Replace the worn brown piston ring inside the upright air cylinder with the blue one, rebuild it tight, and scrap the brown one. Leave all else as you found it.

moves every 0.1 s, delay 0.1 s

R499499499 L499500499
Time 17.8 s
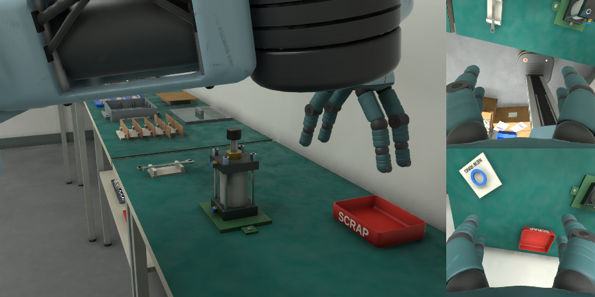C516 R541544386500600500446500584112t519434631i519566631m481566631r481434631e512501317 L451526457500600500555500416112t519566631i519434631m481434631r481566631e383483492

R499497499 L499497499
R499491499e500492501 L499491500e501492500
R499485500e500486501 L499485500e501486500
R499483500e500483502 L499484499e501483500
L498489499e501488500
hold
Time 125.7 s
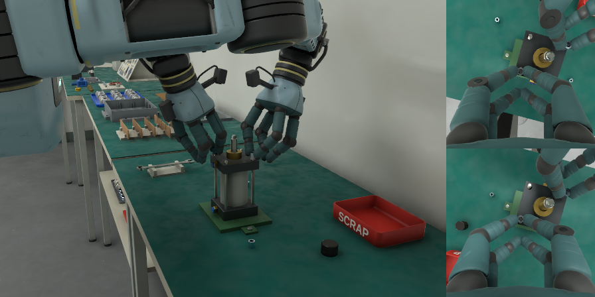C516 R516561434466590475440500580005t518490631i519511630m481506629r481494629e509500377 L492561436530593522560500420005t518510630i519489630m481494629r481506628e455467484

Rt500497500i500503500m500503500r500497500 L498499499500501500500t500503500i500497500m500497500r500503500
Rt500495500i500505500m500505500r500495500 Lt500505500i500496500m500495500r500505500
Rt500494500i500506500m500507501r500492501 Lt500506500i500495500m500493501r500507501
Ri500504500m500508501r500492501 Lm500492502r500508502
Rm500506501r500494501 Lm500493502
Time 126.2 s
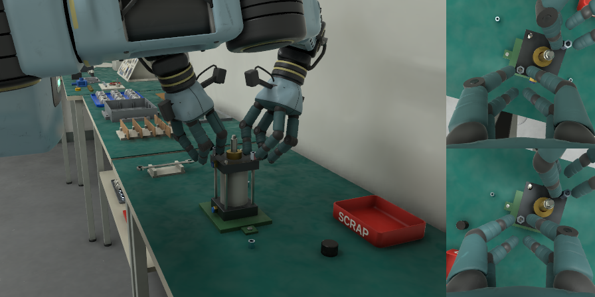C516 R516561434466591475441500580017t518484631i519517631m481512630r481488630e509500377 L491561436530593522559500420016t518516631i519484631m481488629r481512629e455467483

Rm500504501r500496501 Lr500504501
R500499497500513500500 L498500503500513500500r500503501
R502500493500536500500m500502501 L497500507500536500500
R503500489500557500500e510500453 L496500511500557499500m500499500e481501547
R502500486501569500500e509497439 L496500513500569499500e474504557
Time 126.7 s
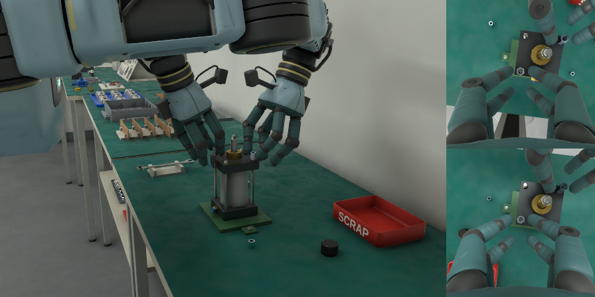C516 R517561433462591483460500592020t518482631i519518631m481517631r481483631e510501374 L491561437534593515540500408019t518518631i519482631m481483631r481517631e454467487

R499499485501573500500r500499500e504494431 L498500514500572500500e471510558
R496499485501574501500e498493428 L500500514500574500500e470517556
R493499486501574501500e492491431 L504499512500574500500e475532554
R490499487501574501500t501500500e487487437 L508499511499574499500e483546548
R488499490501574501500t501505500i500496500m500495500r500505500 L511499510499574499500t500496500i500505500m500504500r500495500
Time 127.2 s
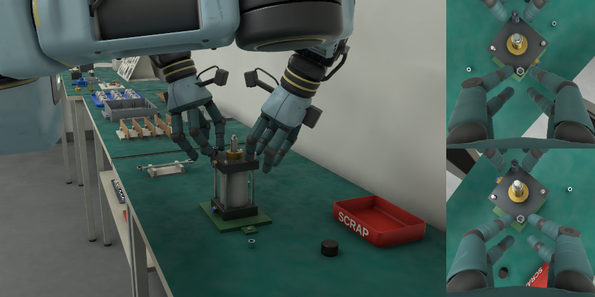C516 R516562429467591524559500581020t518482631i519518631m481518631r481482631e511498346 L492561442529593478441500419020t518518631i519482631m481482631r481518631e443471510

R486499492501574501500 L512500508499575499500
R487498495501561501500i500496500m500495500 L510500505499562499500t500496500m500504500r500495500
R490498498502537502500t500505500i500496500m500495500r500505500 L505500502499539499500t500496500i500505500m500504500r500495500
R497498500501503501500i500496500 L499499500499504499500t500496500m500504500
R505500502500469501500t500506498i500492497m500491496r500509497 L493500498500469500500t500498499i500504498m500504498r500496498e491482500
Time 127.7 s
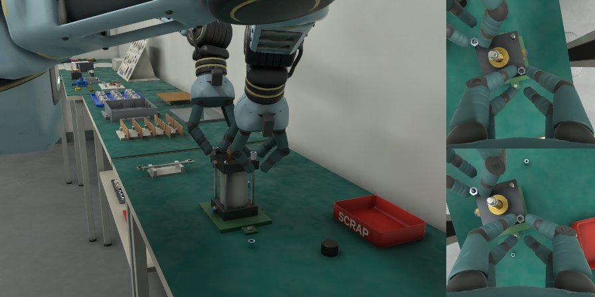C516 R513561427496591542599500510009t519488631i519513631m481512631r481488631e505491330 L495561444503593463401499490009t518513631i519488631m481487631r481512631e443489519

R510500504499444500500t500511495i500483492m500483491r500517492e512515525 L489499495500444500500t500492496i500514493m500514494r500486493
R511499507500431501500i500485492m500485492r500514492 L487499493500431500500t500485492i500523487m500522488r500478487
R510499510501427501500i500485494m500488495r500512495 L487499490500427500500t500483491i500525485m500522487r500477486
R508499512501426501500i500485494m500488495r500511495 L489499488499426500500t500482491i500527484m500522486r500477486
R505499513501425500500t499512495i500484493m500487494r500512494e508511569 L492498486499425499500i500528482m500523484r500476484
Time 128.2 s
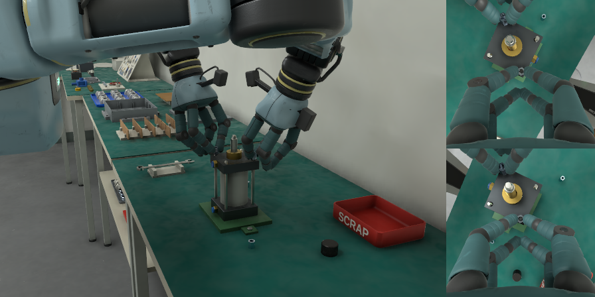C516 R516562428467591525561501579005t519490631i519510630m481505629r481494629e510497341 L492561442529593478439500421004t518511629i519491630m481494628r481505628e441476514

R501499514501425500500t499511495i500485493m500488494e502507573 L496498485499425499500t501482490i500529481m500524483r500476483
R498498515501425500500t500510496i500486494m500489495r500511495e495504572 L499498485500425499500
R495499514500426500500t500509496i500487494m500490495r500510495e490504569 L502498485500425499500m500524484
R494499511500439500500t500508497m500491496r500509496e489502553 L503498487500438499500t500481490i500529481r500475483
R495499507500462500500i500488495m500492496 L502498492500462499500i500530480m500525483
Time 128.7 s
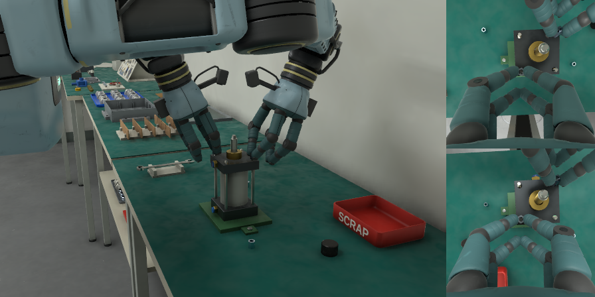C516 R517561433461591483459500591005t519490630i519511631m481505629r481494629e511500370 L491561437534593515540500408004t519510629i519491630m481494628r481504628e453468492

R497499502500484499500t500504498i500494497m500496498r500504498 Lt500490496i500517492m500514493r500486493
Rt500501500i500501500m500499500r500501500 Lt501500500i500501500m500500499r500501500
R500499497500514499500t500498500i500502500m500502500r500498500 L498498501500513500500t500502500i500498500m500498500r500502500
R502499493500537499500t500496500i500504500m500504500r500496500 L496499506500536500500t500504500i500497500m500496500r500504500
R503499489500557500500t500494499i500506500m500508500r500493500e509499452 L495500511500557500500i500498499
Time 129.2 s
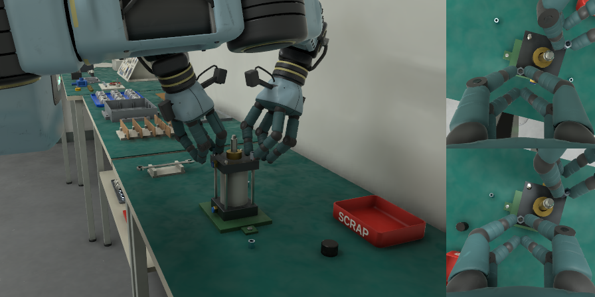C516 R516561434464591477446500584009t518488631i519513631m481507630r481492630e509500376 L492561436532593520554500416009t519512629i519487631m481492628r481507629e456468485

R502500486500569500500t500495500m500508501r500492501e509498439 L496500513499569500500t500501500
R500499485500573500500i500503500m500507501r500493501e504494431 L498500514499573500500i500498499m500498500r500502500
R497499485500575500500m500505501e498491428 L501499513499574500500t500501500i500497500m500495501r500506501
R493499486501575501500e492489430 L504499513500574499500t500503501i500497501m500494502r500507502
R490499487501575501500 L507499511500574499500r500506502
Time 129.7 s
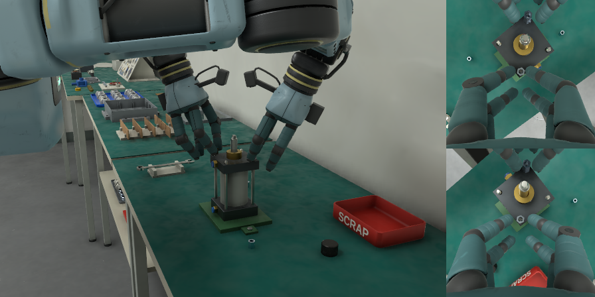C516 R517562430463591516540500591019t518482631i519518631m481516630r481484631e512499353 L491561441533593485460499408014t518515629i519485630m481488629r481512629e445471507

R488499489501574501500t500505500i500496500m500496500r500504500 L510499510500575499500t500498502i500502501m500501502r500499502
R486498492501574500500 L512500507499575499500t500497501i500503501m500502501
R487498495502561501500t500505500e487481475 L510500505499562500500t500496501i500504501m500503501
R490498498502537501500t500504500i500496500m500496500r500504500e492485488 L505500502498538499500t500495500i500505500m500504500r500497500
R498499500501503501500i500496500 L499499500499504499500t500494497i500509496m500508496r500491496
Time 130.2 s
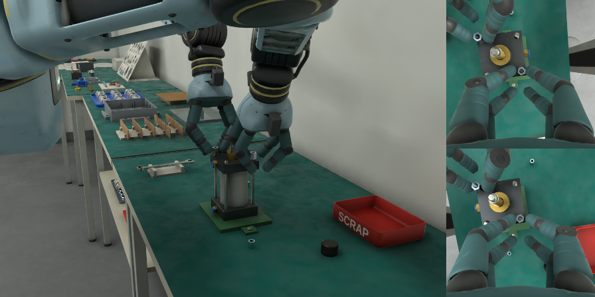C516 R513561427494591541599499516011t518487631i519514631m481513630r481487631e506492331 L495561444505593463401499484011t518514632i519487631m481487631r481512631e442486518

R505499502500469501500t500501500i500501500m500501500r500499500 L493499498500469499500t500488494i500518491m500518491r500481491
R510499504499444500500t500505497i500493497m500493497r500507497 L489499496501444500500t500492495i500513493m500512494r500487493
R511499507500431501500t500511494i500484492m500485492r500515492 L487499493500432500500t500490495i500515492m500512494r500488494e495454481
R510499510501426501500t500516492i500477488m500478488r500522488 L488498490499428500500t500486493i500520489m500517491r500483490
R507499512501425501500t500517491i500475486m500480488r500520488 L490498488499426500500t500483491i500524485m500521487r500479486
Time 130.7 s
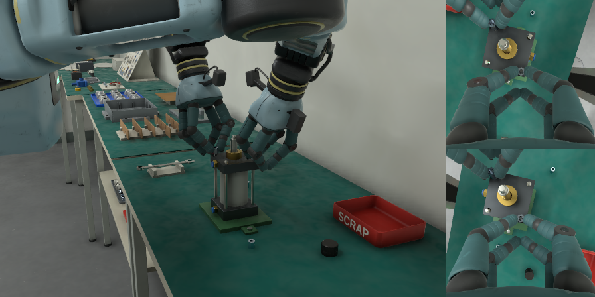C516 R516561427473591531576501565005t518489630i519511630m481506628r481494628e508495337 L493561443524593472424500435005t518511630i519490630m481494628r481505628e441480517

R504499514501425501500t500519491i500474485m500479487r500521487e508510571 L492498487499425499500t500482491i500526484m500522486r500478485
R500498515501425500500m500478487r500522487e502507573 L495498486499424499500t500481491i500527484m500523486r500477485
R495498516501425500500t501515493i500474485e495503572 L498498485500425498500t500481490i500528482m500524484r500476484
R491498516500425500500t501513494i500475486m500480488r500521488e489502569 L502498485500425499500
R489498512499438500500t501511495i500477487m500481489r500519489 L502498488500438499500i500528483m500524485
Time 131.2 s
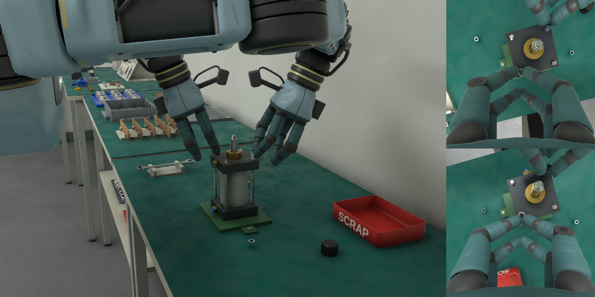C516 R518561432458591492480499598000t518494628i519510629m481505628r481495628e512500364 L491561438536593507520500402004t518510629i519490630m481495628r481505628e450467496

R490499506499462499500t501510495i500478488m500482490r500518490 L501498492500461499500t501481491
Rt500506497i500489494m500491495r500509495 L499498496500483499500t501490496i500515493m500513493r500487493
R494499498500496499500t500501499i500501500m500499500r500500499 Lt500501500i500500499m500499500r500499500
R496499495500513499500t500499499i500503500m500502500r500498500 L497498501500513500500t500502500i500498500m500498500r500502500
R499500491500536499500t501498500i500505501m500504500r500496500 L495499506500536500500t500504500i500496500m500496500r500504500
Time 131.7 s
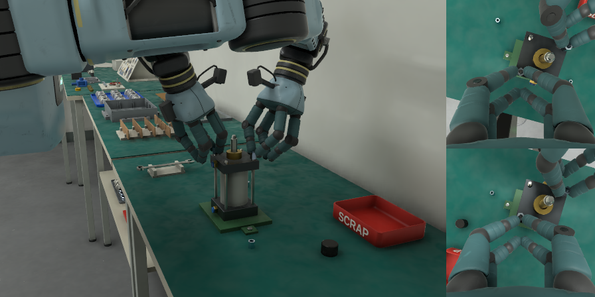C516 R517561435465590475440499580003t517491629i519510629m481506628r481493628e509500377 L492561436531593522559500419007t518511630i519489630m481493628r481506629e455467484

R501500487500557499500t501498500i500504500m500504500e510500452 L495499510500557500500e480501546
R501500485500570499500i500503500r500497500e509498438 L496500513500569500500t500502500e473505557
R500500485500574500500t500500499e504494431 L498500514500573500500t500502500i500498500m500495501r500506501e469511559
R497500486500575501500t500500499e498493430 L501500514500574500500t500502501i500498501m500494502r500507502e469518556
R494499486500575501500i500499500e492490432 L504499513500574500500t500503501i500497501m500494502r500507502
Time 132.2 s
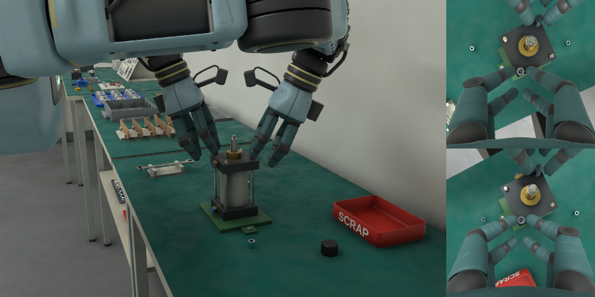C516 R517561430460591508520500598011t518488629i519515630m481510629r481489628e512499358 L491561440536593492480500402014t518515630i519485630m481488629r481511629e447468501

R491499487500575501500e487487437 L508499512500574500500m500495502r500505502
R488498489501574500500t501500503i500498502m500501503r500499503e484483447 L511499510499574499500t501497500i500504500m500502501r500498501
R486499492501574501500e484479462 L512500507499575499500t501496500m500503501
R487498496502560501500t501501502i500498501m500500502r500500502e487480476 L510500504498562499500m500504500r500496500
R490498498502537501500t500501500i500499500m500501500r500499500 L505499502499539500500t500496500i500504500m500504500r500496500
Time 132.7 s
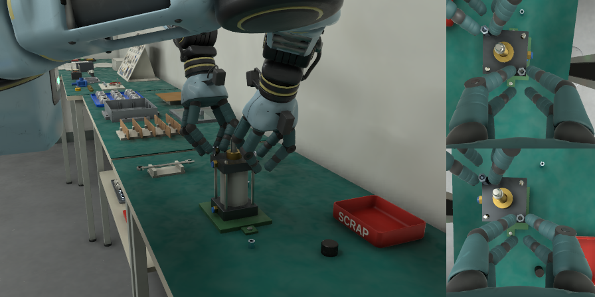C516 R514561427489591539596499530011t519487631i519514631m481511631r481488631e507493333 L494561444511593465405500469012t519514631i519487631m481486631r481514631e441482517

R497499500501503501500t500505497i500493497m500493497r500506497 L499499500499504500500t500495498i500508497m500509497r500491497
R505500502499469501500t500511495i500484493m500485493r500515493 L493499498500469499500t500486494i500522489m500522489r500478489
R510499504499444500500t500514494i500479490m500480490r500520491 L489499495501444499500t500480489i500531481m500529481r500471481
R511499507500431501500t500516493i500477488m500480489r500520490 L487499493500431499500t500482490i500527483m500523485r500477485
R510499509501427501500m500482490r500518490e516517552 L487499490499427500500t500481491i500526484
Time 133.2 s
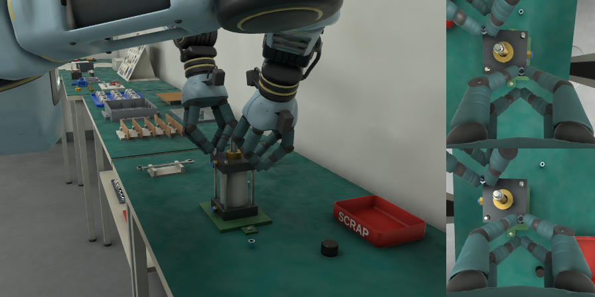C516 R515561427481591536588500547004t519490630i519511630m481505628r481494628e507493333 L493561443518593468412500452004t519511630i519491630m481495628r481505628e441482518

R507499512501425501500t500514493i500479489m500483491r500517491 L489499488499426500500t500482491i500527484
R504499514501425501500t500513494i500480490m500484492r500515492 L492499486499426500500i500528483m500523485r500477485
R501499515501425500500t500512495i500481491m500485493r500514493 L496499485499425499500m500523486r500477486e528479442
R498499514501426500500t500511495i500482492m500486493r500513493e496506572 L499498485499425499500e529487439
R495498514501426500500i500483492m500487493r500513494e490502567 L502498485500425499500e529495439
